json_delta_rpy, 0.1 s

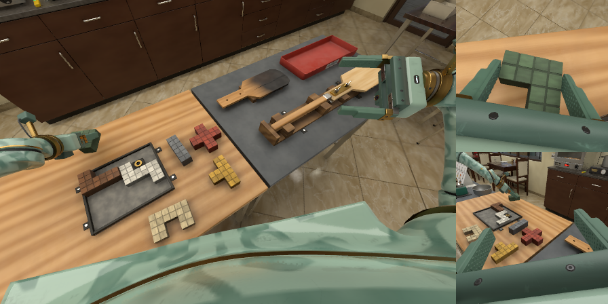R 367 -322 339, 42 90 -12, 89 -38 27, 110. L 566 423 91, 74 -1 -67, -2 -100 -1, 82. Base. Camera 120 -13 575, 50 -10 -86, -20 -98 0

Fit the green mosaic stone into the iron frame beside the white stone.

{"left": {"position": {"x": -6.4, "y": -23.5, "z": 0.5}, "rotation": {"roll": 0.0, "pitch": 0.0, "yaw": 3.0}, "grip": 0.61}}
